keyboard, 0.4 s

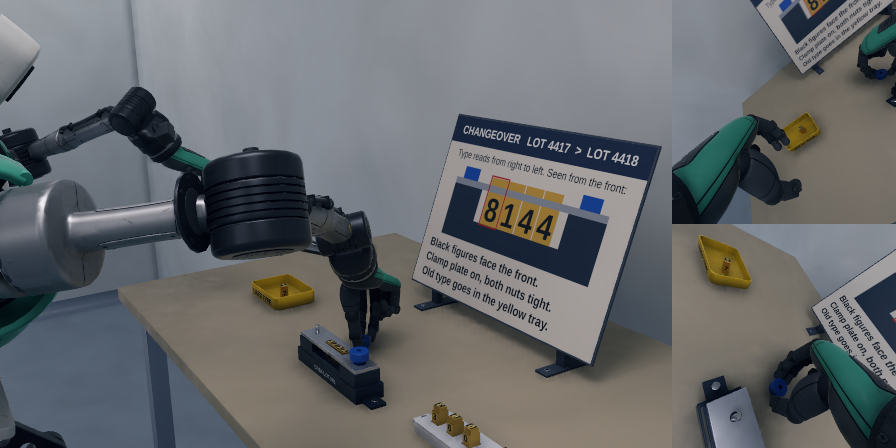R 24 489 1125, 1 100 1, 36 -2 93, 21, tips 15 25 124, 24 61 126, 6 61 126, -10 41 66, -22 39 59. L -227 346 1291, 0 100 -1, -87 0 -49, 51, tips 15 -14 124, 23 -80 126, 6 -79 125, -10 -40 66, -21 -39 59. Base. Camera 511, -1 27 96, 100 4 0

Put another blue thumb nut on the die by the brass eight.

R> r25 q9 x18 thumb 3 25 -9 index -2 -11 -5 middle -1 -10 -6 ring 0 0 -4 little 0 0 -4
